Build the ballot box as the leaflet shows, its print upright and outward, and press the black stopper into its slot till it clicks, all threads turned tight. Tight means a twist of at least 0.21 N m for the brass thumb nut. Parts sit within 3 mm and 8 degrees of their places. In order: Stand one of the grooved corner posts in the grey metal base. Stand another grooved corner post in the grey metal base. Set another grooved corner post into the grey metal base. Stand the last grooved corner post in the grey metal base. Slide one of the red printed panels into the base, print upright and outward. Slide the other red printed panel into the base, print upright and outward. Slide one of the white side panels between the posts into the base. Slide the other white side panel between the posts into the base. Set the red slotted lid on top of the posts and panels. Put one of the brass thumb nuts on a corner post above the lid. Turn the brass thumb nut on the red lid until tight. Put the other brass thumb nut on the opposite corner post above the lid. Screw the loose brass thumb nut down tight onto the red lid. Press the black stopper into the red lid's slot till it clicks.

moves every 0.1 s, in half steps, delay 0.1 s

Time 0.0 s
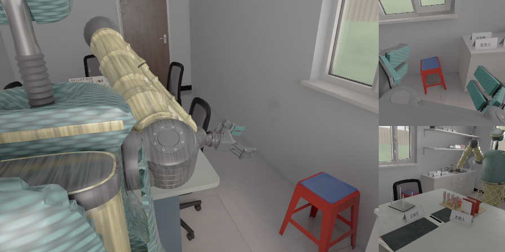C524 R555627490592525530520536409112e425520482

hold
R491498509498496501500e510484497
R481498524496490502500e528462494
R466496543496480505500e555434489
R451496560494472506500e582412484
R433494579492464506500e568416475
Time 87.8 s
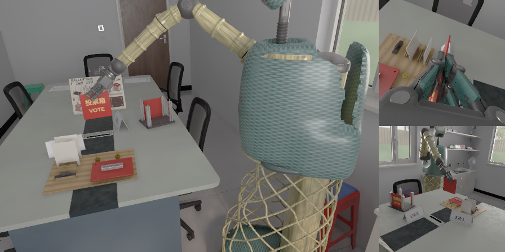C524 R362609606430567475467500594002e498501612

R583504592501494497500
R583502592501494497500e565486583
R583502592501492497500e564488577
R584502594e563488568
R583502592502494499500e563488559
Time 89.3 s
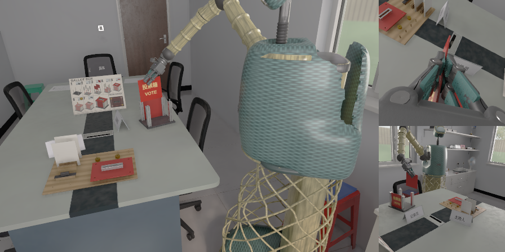C524 R429610678436569465452500588002e549493660

R547524550502496499500e514512518
R524530528e491510505
R507528510e482510500
R499516498
hold
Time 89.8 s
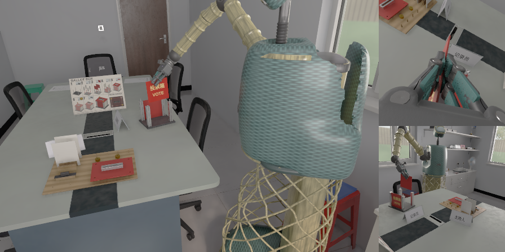C524 R438616688438569464450500587002e552495664

R502498499
hold
R499502498
R499508498
R498514501
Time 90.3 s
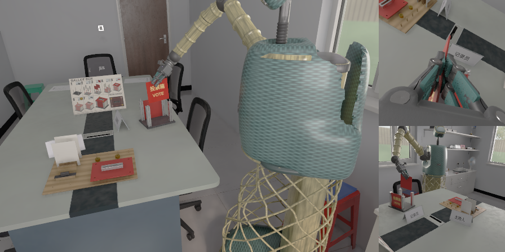C524 R438616687438570464450500587002e552496664

R498516501
R499514498
R500512496
R500510496
R498508496
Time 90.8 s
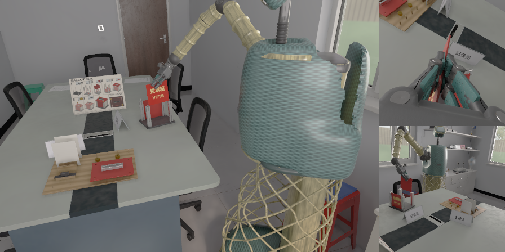C524 R437621687438569464450500587002e551498666

R496508497
R498510496
R499510498
hold
hold
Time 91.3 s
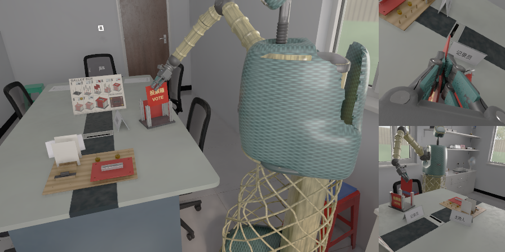C524 R437623687438570464450500587002e550500667

R501498497
hold
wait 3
R501498497
hold
hold
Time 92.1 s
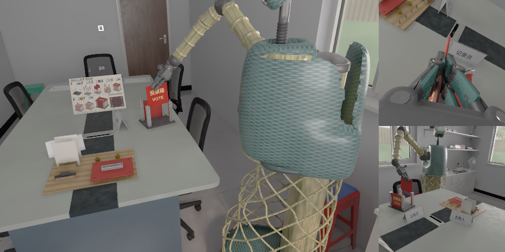C524 R437623687438570464450500587002e550500667

hold
R505514502496500505500
R510530506495500507500
R510552506495500507500
R504564503
R499570498e495554534
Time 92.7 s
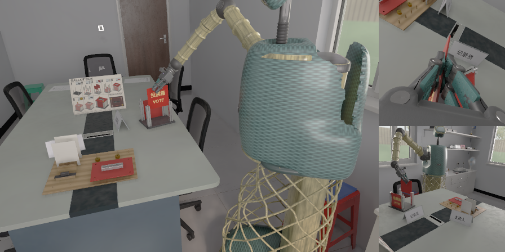C524 R438630688435566463450500587002e552507673

R498570496
R503570496
R502570499
R500562500
R501552497
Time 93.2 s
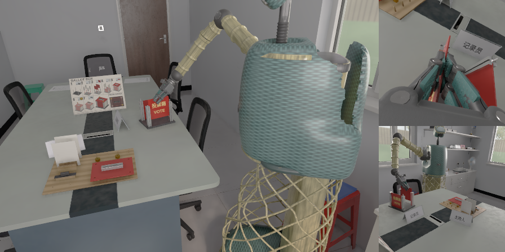C524 R438651688435566462450500587002e549524682

R503536496
R502522499
R501504497
R500502500498500501500
hold
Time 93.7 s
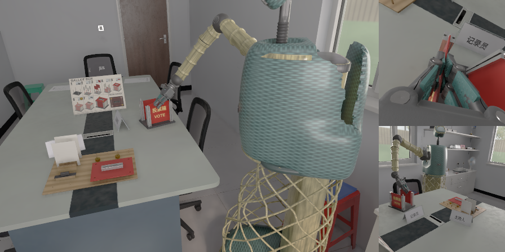C524 R438656688435566463450500587002e548526682

hold
hold
R499498498500500500514
hold
hold
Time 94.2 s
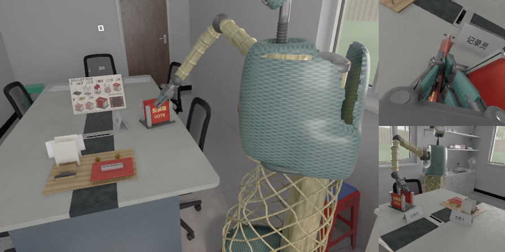C524 R438656688435566462450501587007e548526682

hold
hold
R501498497
hold
hold
R502476499
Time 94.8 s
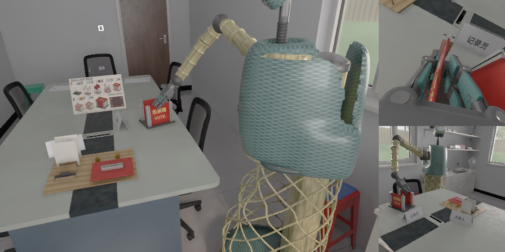C524 R438656688435566462450501587020e548526682

R498454496
R491434482
R476430463502502499500
R453448437502504499500
R437478411500506500500
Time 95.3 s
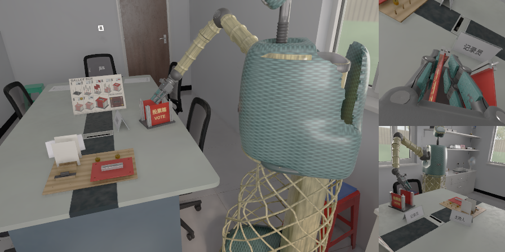C524 R435642683435566463451500587020e547514676

R429498400500506500500e461504482
R428500398500506500500
R428500398500506500500
R427500396501506502500
R427502396501506502500
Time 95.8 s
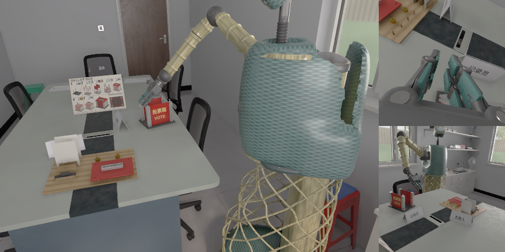C524 R415641657433567467456500590020e535516670

R426500399498506501500
R427500401498506501500
R428500398500506500500
R428500398501506502500
R426500399499506503500
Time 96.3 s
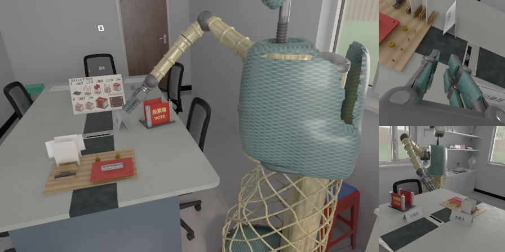C524 R397642633432567470461501592020e523521664

R428502403498506501500
R427500401500506500500
R425498397501506502500
R425498397499506503500
R427500401499506503500
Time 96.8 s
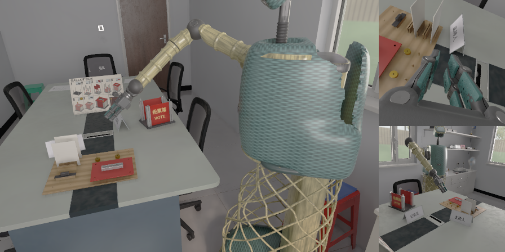C524 R377642606430567474466500594020e507533656

R425502402501506502500
R426502399500506500500
R426500399500506500500
R427500401501506502500
R427504405501506502500e443532406
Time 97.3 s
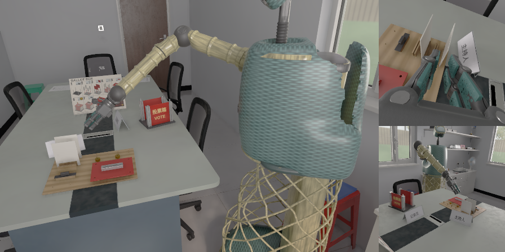C524 R355642577429566478471500596020e485539629

R432514419499506503500e450536411
R439520433e457538419
R452524453500502500500e470538439
R466524475500502500500
R481516494
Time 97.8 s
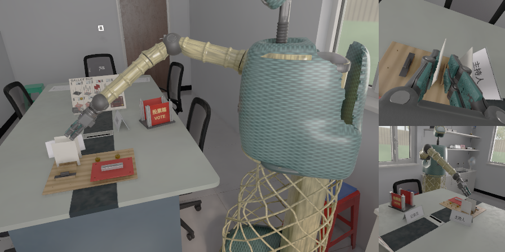C524 R340646559428566480474500597020e476546611

hold
hold
hold
hold
hold
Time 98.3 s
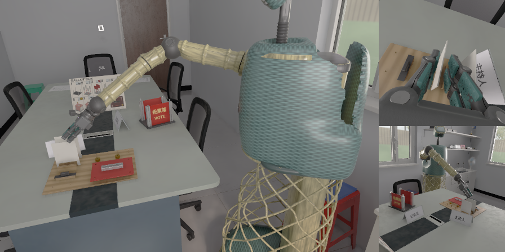C524 R338648558427566480474501597020e474549609

R499500503
R499500503
hold
hold
R500500500
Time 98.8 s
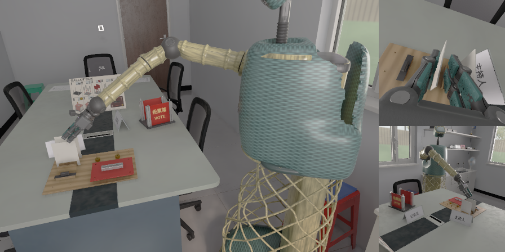C524 R337649559427566480475501597020e474550609

hold
R495506498
R482516496
R472526494499502498500
R467528493
R468528492
